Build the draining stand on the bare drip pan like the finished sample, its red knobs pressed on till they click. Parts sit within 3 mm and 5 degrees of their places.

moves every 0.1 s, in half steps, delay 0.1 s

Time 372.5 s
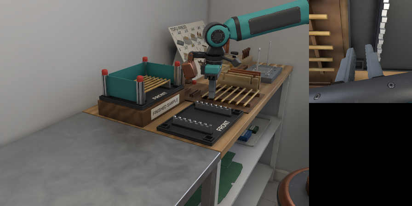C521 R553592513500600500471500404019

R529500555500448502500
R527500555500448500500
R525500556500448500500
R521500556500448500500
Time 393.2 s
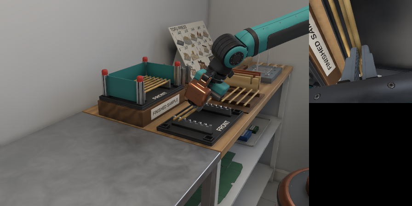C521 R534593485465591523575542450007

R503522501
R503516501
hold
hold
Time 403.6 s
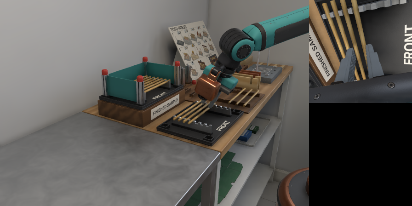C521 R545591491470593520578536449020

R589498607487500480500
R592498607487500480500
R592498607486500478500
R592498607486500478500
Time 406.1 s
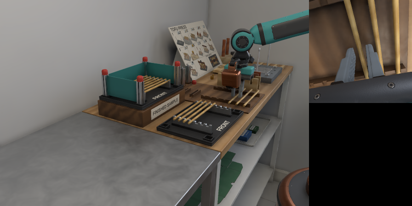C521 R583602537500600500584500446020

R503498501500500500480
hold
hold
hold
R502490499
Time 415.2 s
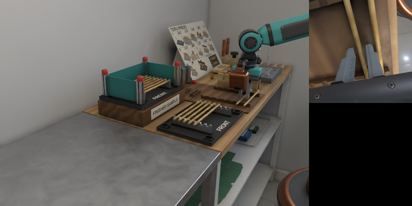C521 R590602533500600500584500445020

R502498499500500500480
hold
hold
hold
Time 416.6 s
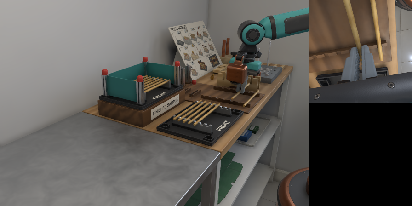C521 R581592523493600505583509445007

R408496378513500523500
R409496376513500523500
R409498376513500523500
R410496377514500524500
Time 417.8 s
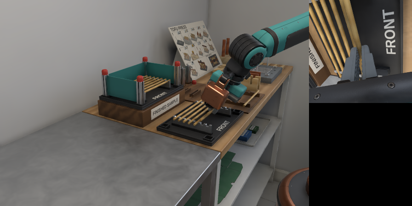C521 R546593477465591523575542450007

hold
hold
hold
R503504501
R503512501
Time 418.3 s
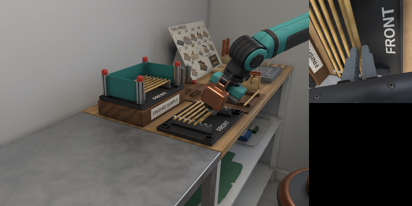C521 R546594477465591523575542450007

R503520501
R503522501
R503516501
hold
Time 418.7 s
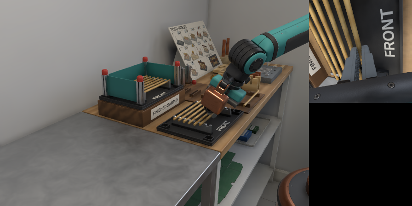C521 R546597477465591524575542450007

hold
hold
R502498499500500500510
hold
hold
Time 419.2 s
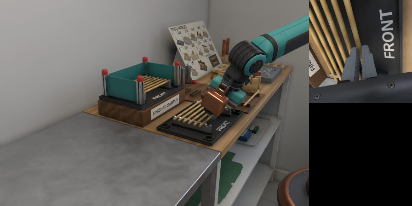C521 R546597477465591524575542450007

hold
R503488501
R503474501
R509462506500500500503
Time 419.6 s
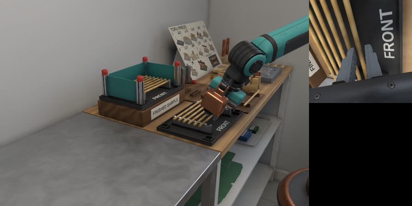C521 R546597477465591524575542450017

R516458513499500498500
R533466531496498493500
R552478552493498490500
R570488573490500485500
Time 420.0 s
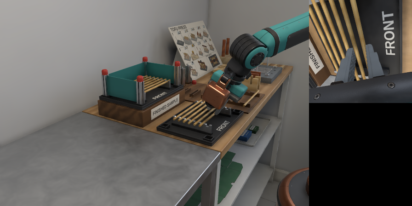C521 R548592478466591523576541450020

R587494589489500483500
R594498596488500482500
R599498600487500480500
R600498602487500480500
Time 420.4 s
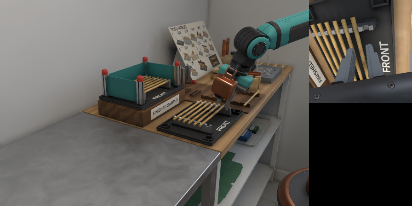C521 R559591491473595517579532448020

R600498602486500478500
R600498602487500480500
R600498602487500480500
R600496602489500479500
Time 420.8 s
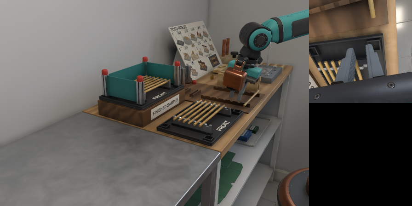C521 R574591507484598510582519446020

R599498600489498479500
R590502589490498480500
R575512575492500484500
R554522554494500487500
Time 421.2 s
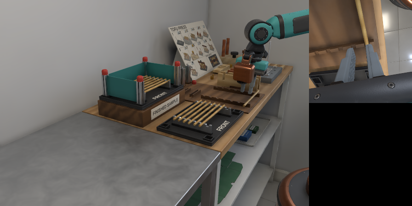C521 R589591522494600503584507446020

R533530533
R518528517
hold
hold
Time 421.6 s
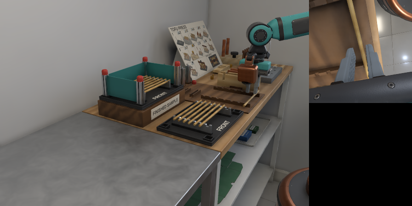C521 R596595529499600500584500446020

hold
hold
R500510500
R500522500
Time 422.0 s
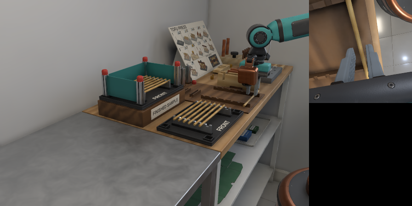C521 R596596529500600500584500446020

R500530500
R500528500
R502520499
hold
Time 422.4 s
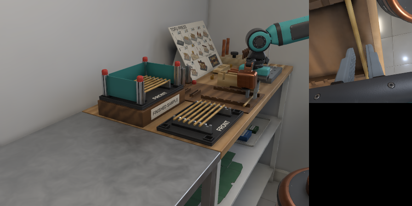C521 R596601529500600500584500446020

hold
hold
R502498499500500500480
hold
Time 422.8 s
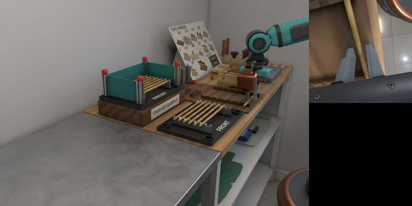C521 R596602529500600500584500446020

hold
hold
R500494500
R500480500
R499464498
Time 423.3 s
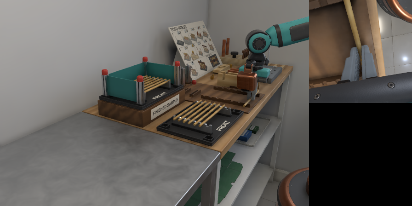C521 R596602529500600500584500446007

R491448487502500503500
R479444471503500505500
R456454443506502510500
R436472420510502515500
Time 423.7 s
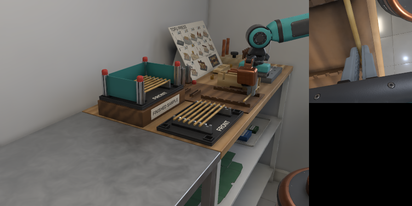C521 R595596528499600501584502446007

R419486400512502518500
R411494389513500523500
R407496384513500523500
R405498381513500523500
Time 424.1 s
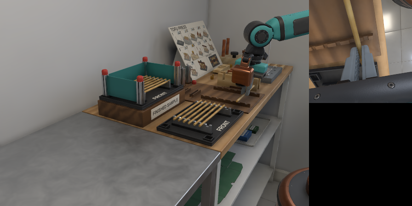C521 R584592515491599507583512445007

R404496379513500523500
R403498379513500523500
R403496379514500524500
R406496383514500524500
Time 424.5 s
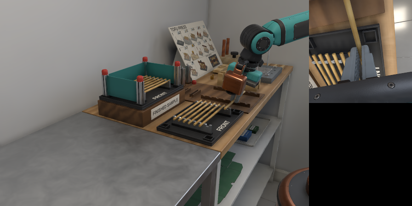C521 R568592497480597515581525447007

R414496392513500523500
R426498407511500519500
R447504432
R467510457504500509500
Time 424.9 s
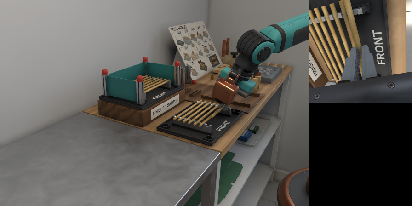C521 R554592480469592522577538449007

R484510479
R494506492
hold
hold
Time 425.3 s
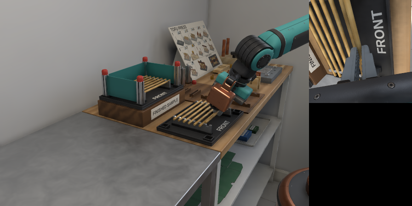C521 R550593474465591523575542449007

hold
R502504499500498500500
R504512499
R504520499
R503522501
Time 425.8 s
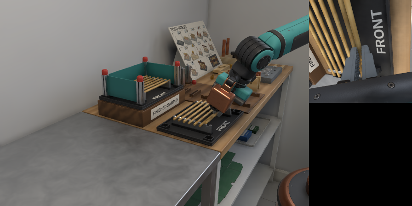C521 R550594474465591523576542450007

R503516501
hold
hold
hold
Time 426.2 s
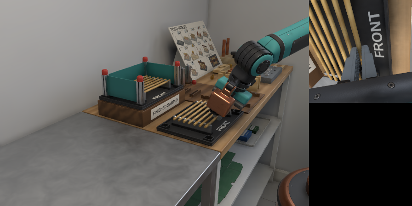C521 R550597474465591523576542450007

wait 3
R504498499
hold
hold
R504498499500500500510
hold
hold
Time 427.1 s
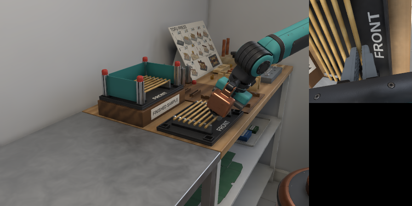C521 R550598474465591523576542450016

hold
R502488499
R502472499
R501444504500502500500
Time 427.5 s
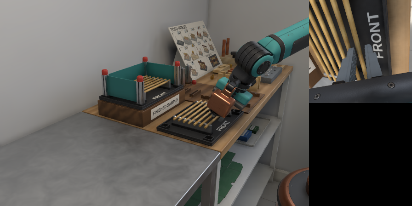C521 R550597474465591523576542450017

R497414514499506498500
R491394533496516498519
R482390556494528494500
R474402577493538493500
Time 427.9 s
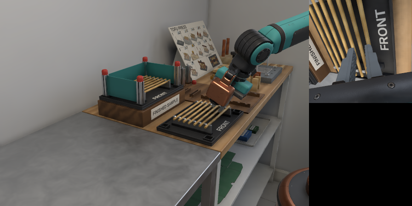C521 R549587476466591524574541448017

R468424590493546490500
R466442595492548491500
R466456597492550491500
R465462598491550492500
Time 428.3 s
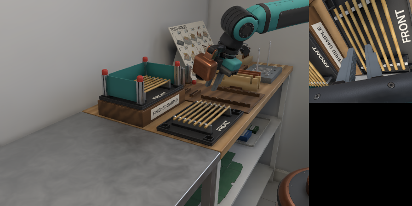C521 R545574488476593526563535431025

R466464598491552493500
R463464596487552494500
R465464595487550495500
R464464596487550496500
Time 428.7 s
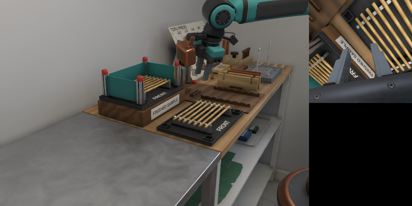C521 R539568503487596526542529414036

R463464595489550495500
R462464595489550496500
R463464596488550497500
R462464595488550500500
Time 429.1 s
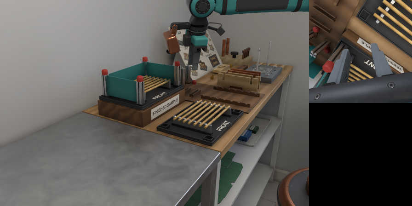C521 R532563518496598521518521404036

R463464594486550500500
R461464594486552501500
R462464595486552502500
R460466596488550503500
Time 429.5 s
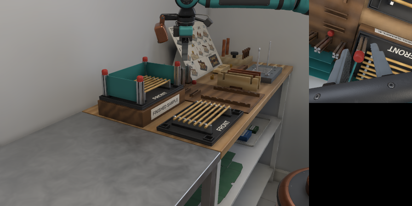C521 R526558533501599513491513401036

R461470594488550504500
R460480592489548505500
R462498587489546505500
R467528577489540504500
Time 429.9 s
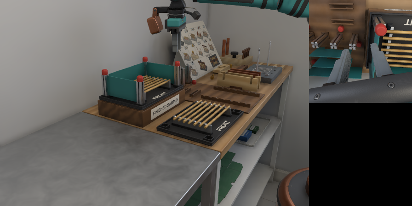C521 R519553547502600506464506407036

R475562562493532503500
R484592542495524503500
R492608523
R499604510
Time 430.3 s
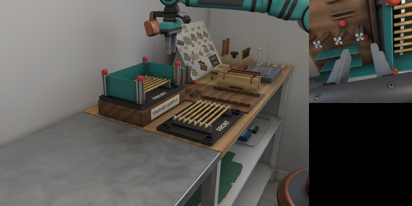C521 R514561558501600500447501415036

R501584502
R503556501
hold
hold
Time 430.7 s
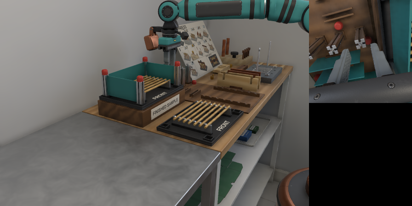C521 R514576559501600500444500417036

hold
hold
R503512501
R503526501501498502500
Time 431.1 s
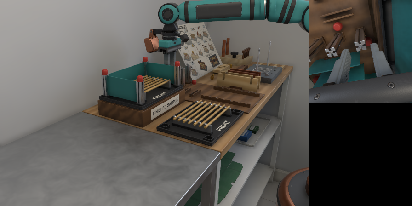C521 R514577559500600500445500417036

R503542501
R503550501
R503548501
R503542501
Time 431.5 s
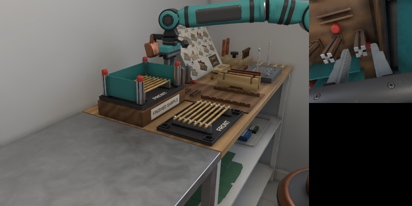C521 R514584559500600500445500416036

R503526501
hold
hold
hold
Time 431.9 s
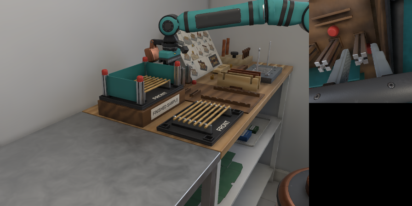C521 R514589560500600501445500416036

R503498501498500501464
hold
hold
hold
